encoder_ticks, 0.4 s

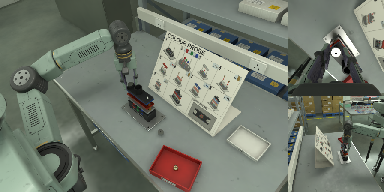R joints -79 109 76 99 69 100 105, 658 212 159, 0 0 -100, 77 -63 0, 34. Torso joints 588. Base. Camera 267 -413 820, 41 56 -72, 73 -67 -11
1150,3283,2912,3174,2835,3190,3244,34,588,0,0,2048

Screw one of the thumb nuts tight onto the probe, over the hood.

1138,3330,2948,3173,2796,3146,2705,34,587,0,0,2048
